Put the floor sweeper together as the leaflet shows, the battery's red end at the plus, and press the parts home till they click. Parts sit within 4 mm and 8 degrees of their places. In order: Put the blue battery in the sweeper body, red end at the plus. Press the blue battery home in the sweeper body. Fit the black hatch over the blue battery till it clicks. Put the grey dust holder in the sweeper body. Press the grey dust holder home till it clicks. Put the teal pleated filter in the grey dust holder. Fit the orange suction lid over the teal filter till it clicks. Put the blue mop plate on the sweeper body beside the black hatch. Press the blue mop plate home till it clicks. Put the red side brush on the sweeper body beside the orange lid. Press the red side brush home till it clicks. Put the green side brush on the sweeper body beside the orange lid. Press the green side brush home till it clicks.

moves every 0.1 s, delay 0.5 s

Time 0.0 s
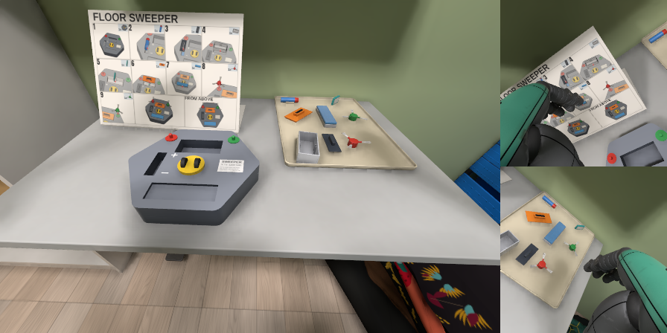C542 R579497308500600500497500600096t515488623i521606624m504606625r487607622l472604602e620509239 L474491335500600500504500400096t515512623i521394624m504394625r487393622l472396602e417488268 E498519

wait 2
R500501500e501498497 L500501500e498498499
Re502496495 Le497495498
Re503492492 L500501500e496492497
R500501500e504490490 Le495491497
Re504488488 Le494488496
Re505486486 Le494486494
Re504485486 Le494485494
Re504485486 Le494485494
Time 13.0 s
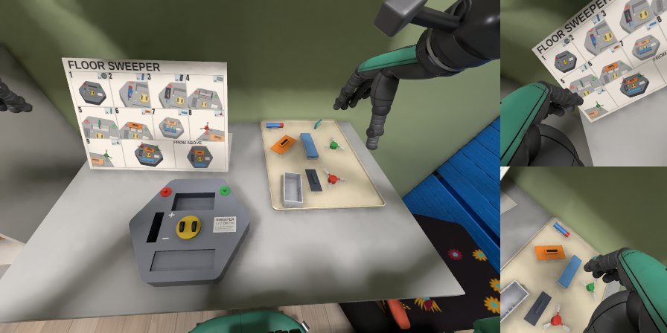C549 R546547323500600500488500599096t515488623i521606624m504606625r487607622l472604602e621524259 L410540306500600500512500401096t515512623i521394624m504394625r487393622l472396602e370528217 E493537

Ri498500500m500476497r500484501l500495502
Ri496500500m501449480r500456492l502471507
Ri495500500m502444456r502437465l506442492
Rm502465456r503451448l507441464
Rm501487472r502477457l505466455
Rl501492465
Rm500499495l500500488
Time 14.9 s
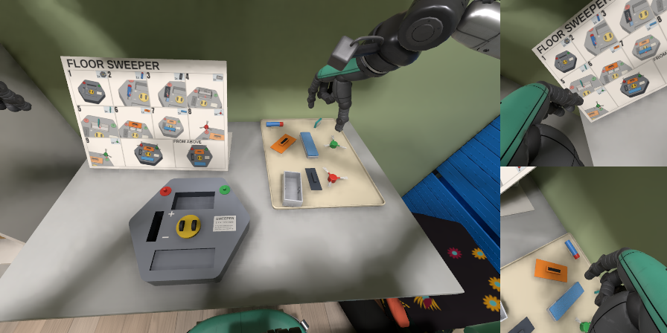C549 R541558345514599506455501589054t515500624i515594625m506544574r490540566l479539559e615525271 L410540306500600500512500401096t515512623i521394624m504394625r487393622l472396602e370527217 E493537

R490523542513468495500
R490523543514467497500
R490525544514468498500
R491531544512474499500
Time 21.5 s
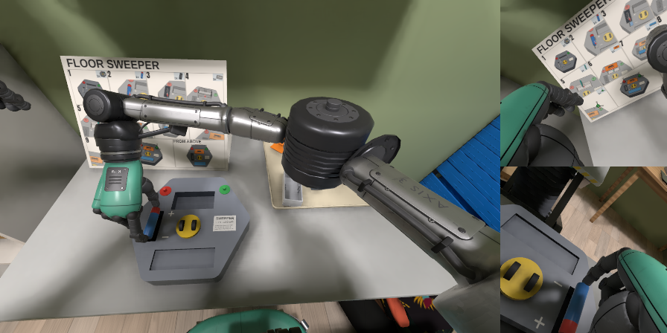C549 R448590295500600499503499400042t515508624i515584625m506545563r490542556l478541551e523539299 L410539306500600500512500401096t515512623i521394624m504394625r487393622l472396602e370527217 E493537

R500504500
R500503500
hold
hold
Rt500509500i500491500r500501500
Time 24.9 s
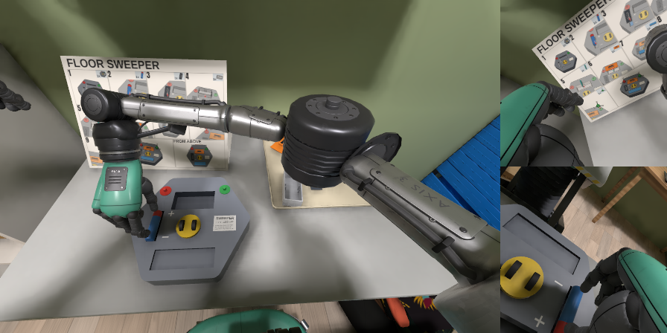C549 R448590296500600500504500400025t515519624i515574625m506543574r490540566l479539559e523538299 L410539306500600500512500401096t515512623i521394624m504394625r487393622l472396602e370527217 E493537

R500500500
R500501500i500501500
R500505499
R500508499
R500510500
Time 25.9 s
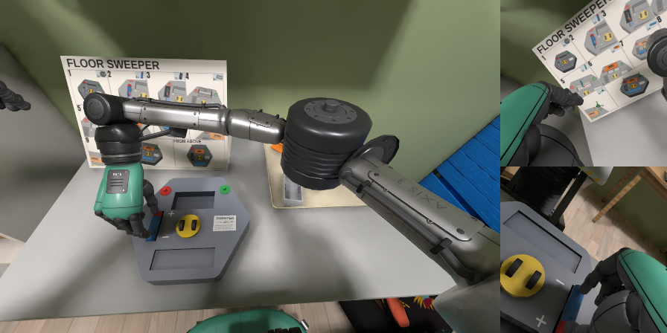C549 R448592295500600500505500400021t515522625i515572625m506543574r490540566l478539560e522539298 L410539306500600500512500401096t515512623i521394624m504394625r487393622l472396602e370527217 E493537

hold
hold
Ri500501501
hold
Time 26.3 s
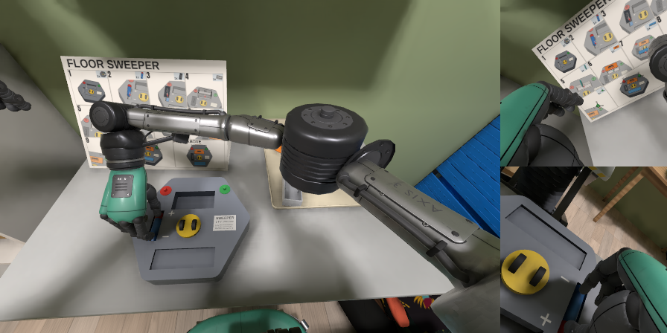C549 R448596296500600500505500400021t516522625i515572625m506543574r490540566l478539560e522541298 L410539306500600500512500401096t515512623i521394624m504394625r487393622l472396602e370527218 E493537

R499506501t499500500i500502501
R499509501
R500513500
R500516501i499503500
R500517501
hold
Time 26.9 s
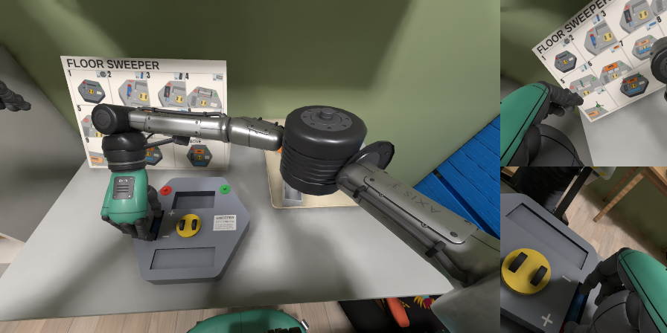C549 R448596296500600500505500400021t515521624i515571625m506543574r490540566l478539560e522541298 L410539306500600500512500401096t515512623i521394624m504394625r487393622l472396602e370527218 E493537

Rt499502500i499504501
Rt500502500i500501501
Rt500506499i500497500m500500499r500500499l501500499
R499507502t500504500i500499501
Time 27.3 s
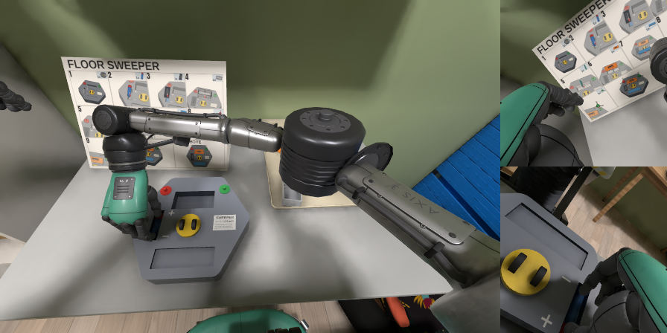C549 R448597296500600500505500400022t515520624i515571625m506543574r490540566l478539560e522542298 L410539306500600500512500401096t515512623i521394624m504394625r487393622l472396602e370528218 E493537

R500493502t500501500i500503501m499500500e501494501
R504477504500501500500t500496501i500507501m500500501e508486505
R511462505500503500500t500493500i500507500r500500501l500500501e516480509
R526464509500510500500t500495500
R542476515500520500500
R546489518500529500500
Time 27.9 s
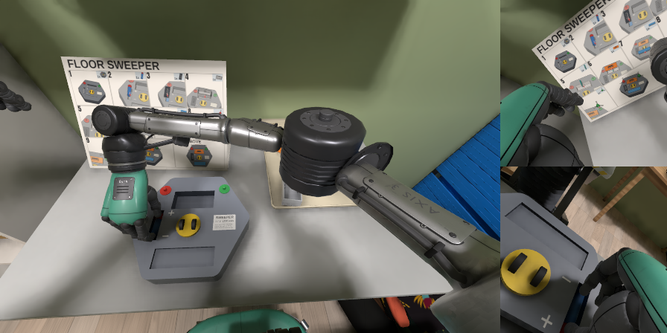C549 R448597296500600500505500400021t515520624i515570625m506543573r490540566l479539559e522542298 L410539306500600500512500401096t515512623i521394624m504394625r487393622l472396602e370528218 E493537

R541496516499532500500e569500509
R535499513499533500500e563499502
R532500512499533500500e560499497
R530500511499533501500e557499492
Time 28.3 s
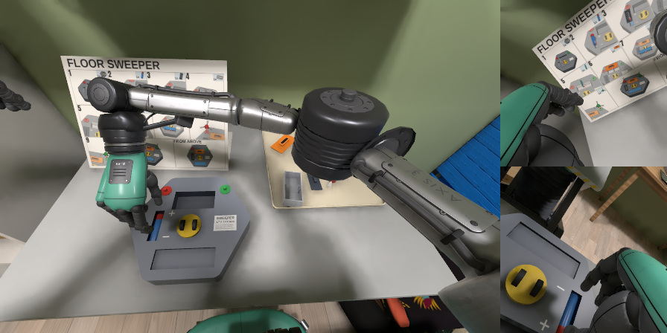C549 R455584298500600500495500400029t515516624i515577625m506543574r490540566l479539560e536536304 L410539306500600500512500401096t515512623i521394624m504394625r487393622l472396602e371528218 E493537

R531501511500533501500
R531499512500533500500
R531500512499533500500
R530500512499533500500e546493479
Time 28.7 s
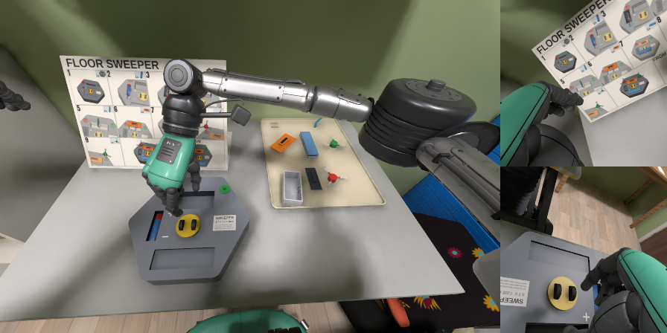C549 R470582304500600500458500409030t515516624i515578625m506543574r490540566l479539560e557535305 L410539306500600500512500401096t515512623i521394624m504394625r487393622l472396602e370527217 E493537

R530500511500533500500e543491477
R530499511500533500500e540491475
R531500511500533501500e536494473
R531500512500533501500e533494472
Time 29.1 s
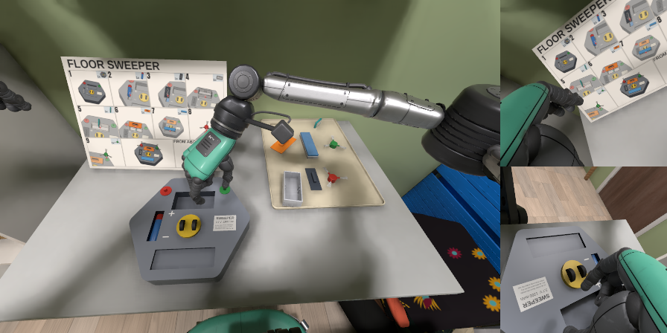C549 R484582309499600500418499443030t515516624i515578625m506543574r490540566l479539560e584535299 L410540306500600500512500401096t515512623i521394624m504394625r487393622l472396602e370528217 E493537

R530500511500533500500e529494473
R530500511500533500500e526496473
R530499512500533500500e521497475
R531499512500533500500e518498476
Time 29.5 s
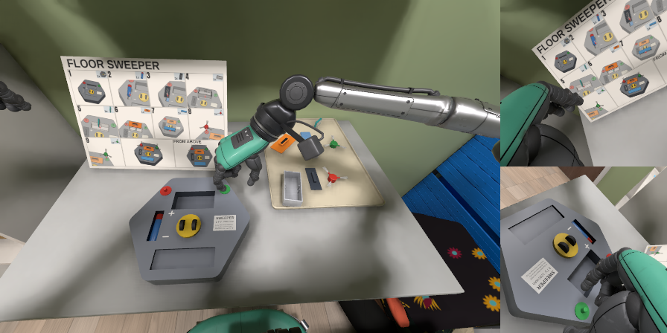C549 R494582313499600500402499481030t515516624i515578625m506543574r490540566l479539560e597532292 L410539306500600500512500401096t515512623i521394624m504394625r487393622l472396602e370527217 E493537

R531500512500533500500
R530500512500533500500
R530500511500533500500
R530500511500533500500
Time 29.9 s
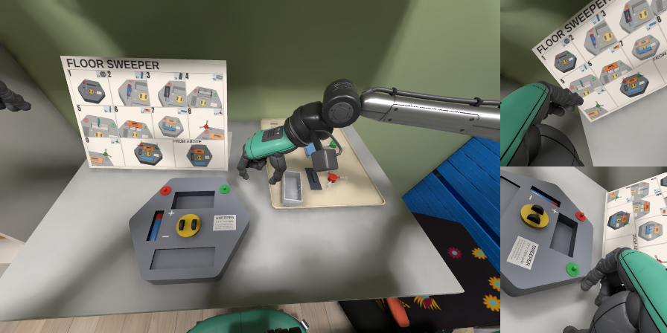C549 R508582319498600501405498532030t515516624i515578625m506543574r490540566l479539560e611530277 L410539306500600500512500401096t515512623i521394624m504394625r487393622l472396602e370527217 E493537

R530500511500533500500
R533501513500533500500
R537501514500533500500
R542509516501530499500
